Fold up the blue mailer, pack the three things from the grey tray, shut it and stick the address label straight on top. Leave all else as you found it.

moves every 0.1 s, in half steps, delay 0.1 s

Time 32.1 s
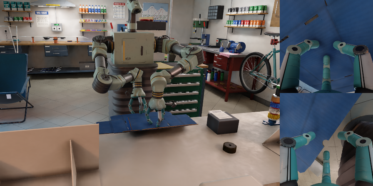C517 R501630573510591460477541588060t500462647i533519647m467519647e449575544 L524627531499600501525501403040t500527646i524486646m475486647e578539567

R507494469500500500500
R502476477 Lm500501501
R501456485498500499500
R498440490496500499500
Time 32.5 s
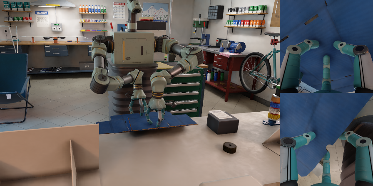C517 R502630569510592461477540589060t500462647i533520647m467519647e446575544 L524627531499600501525501403040t500528646i525487646m475486647e578539567

R500432482494500499500i500498500e513436470 Lt500500501i504500502m500500501
R502428465494500499500
R507430445493500498500m501497499
R509440428493500498500i500497499m501496499 Li504499502m500499501
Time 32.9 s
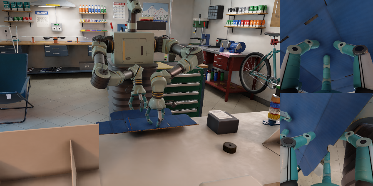C517 R502621566510591459477542588062t500462647i533521647m467522647e448566540 L524627531499600500525501403039t500528647i524487647m475487647e578539567

R512452417493498496500i500496499m501495499e446486489 Li505499502m500498501
R512470408493496489500m501494499
R510486407494492483500i500496500 Lm501497501
R506504408495490479500i500496500m501494500 Li505498502
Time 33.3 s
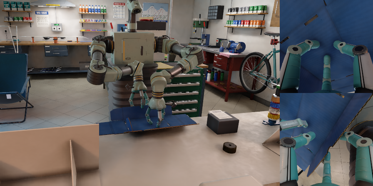C517 R503614556513589457477545586061t500462647i533520646m467522646e442562537 L524627530499600500525500403039t500528647i524487647m475488647e578539567

R503514419495490479500m501494500 Lt500500499
R500514440496492484500m502495500 Lm501496501
R498508476496496493500i503495501m501500500
R497492530498504509500i504495501m500503501
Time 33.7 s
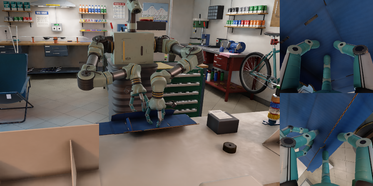C517 R505615544523587456478548585057t500462647i530520646m467515646e428571541 L524627530499600500525500403039t500528646i524487647m475488647e578539567

R491476572505512519500i505495501 Li505498502m501495501
R474462589519516518500m499503500
R451454576535520510500i503500501e504436474 Lt500500501i505497502m501494501
R426444543555524497500i502501501e413460491
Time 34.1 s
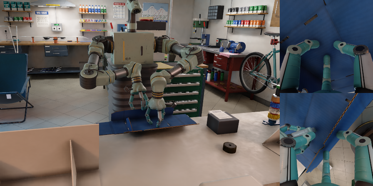C517 R503613550517589458479545587059t500462647i534516647m467518647e434566538 L524627530499600500525500403039t500528646i524487647m476488647e578539567

R419442514563524489500i500502500
R438454499550518488500i498503500
R465470498
R488486501
